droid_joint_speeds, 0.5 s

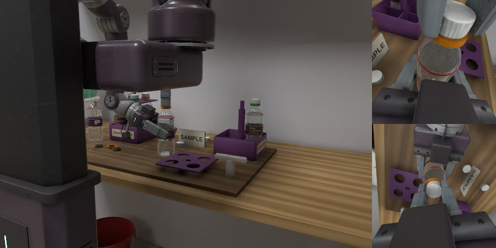R joints -37 28 28 100 -1 23 -79, 369 34 193, 0 0 -100, 89 46 0, 29. L joints 8 58 48 83 -86 -65 -10, 371 26 92, 12 -90 -42, -99 -13 0, 59. Torso joints 810. Base. Camera -447 -482 315, 86 47 -20, 48 -88 0

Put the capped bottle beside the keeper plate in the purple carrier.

[0.00, 0.00, 0.01, 0.00, 0.02, 0.00, 1.98, 0.78, 0.00, 0.00, 0.00, 0.00, 0.00, 0.00, 0.00, 0.40, 0.000, 0.000, 0.000, 0.000]
